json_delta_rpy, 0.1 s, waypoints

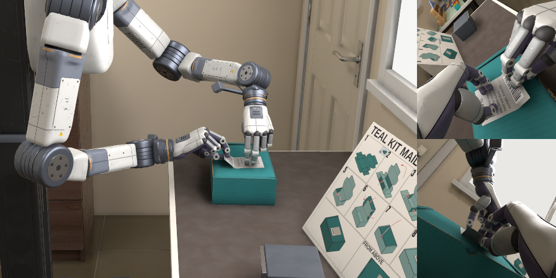R 425 -39 97, 86 0 -50, 50 0 86, 0, tips 15 40 124, 24 52 125, 6 51 125, -10 43 56, -22 41 51. L 493 -42 89, 0 -2 -100, 2 100 -2, 25, tips 17 -27 124, 24 -67 126, 7 -67 125, -10 -40 66, -21 -39 59. Base. Camera 240 -1583 720, 9 93 -35, 100 -8 3

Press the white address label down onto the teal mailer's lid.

{"right": {"position": {"x": 0.3, "y": -0.4, "z": 0.1}, "rotation": {"roll": 0.2, "pitch": -0.4, "yaw": -0.1}, "thumb": {"thumb_x": -0.5, "thumb_y": 10.3, "thumb_z": -3.5}, "index": {"index_x": -1.2, "index_y": -3.9, "index_z": -1.7}, "middle": {"middle_x": -0.3, "middle_y": -6.6, "middle_z": -3.6}, "ring": {"ring_x": 0.2, "ring_y": -0.5, "ring_z": 0.1}, "little": {"little_x": 0.4, "little_y": 0.0, "little_z": 0.0}}, "left": {"position": {"x": 11.5, "y": -1.1, "z": -5.0}, "rotation": {"roll": -0.2, "pitch": 0.0, "yaw": 0.1}, "thumb": {"thumb_x": -2.4, "thumb_y": 0.6, "thumb_z": 0.2}, "middle": {"middle_x": 0.0, "middle_y": -0.1, "middle_z": 0.1}, "ring": {"ring_x": -0.1, "ring_y": 0.1, "ring_z": -0.1}, "little": {"little_x": -0.4, "little_y": 0.0, "little_z": -0.6}}, "base": {"forward": 0.0, "left": -0.1, "turn_left": 0.0}}
